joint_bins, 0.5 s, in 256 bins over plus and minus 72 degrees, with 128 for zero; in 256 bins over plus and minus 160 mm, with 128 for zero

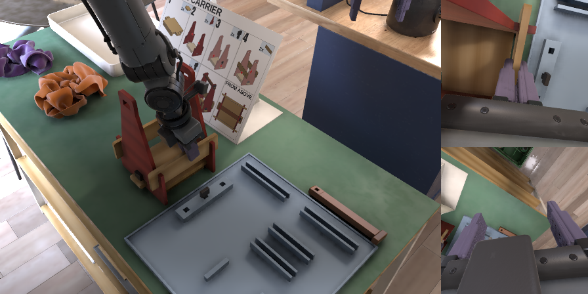R joints 24 -10 -45 81 35 -108 12, 461 58 1182, 0 0 -100, 0 -100 0, 94. L joints 4 74 -71 89 -14 -5 -136, 221 472 959, 17 -17 -97, -70 -71 0, 8. Torso joints 771. Base. Camera -437 374 1628, 71 3 -70, 4 -100 0

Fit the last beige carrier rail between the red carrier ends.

128 128 128 128 128 128 128 255 128 126 128 125 128 129 127 0 128 128 128 128
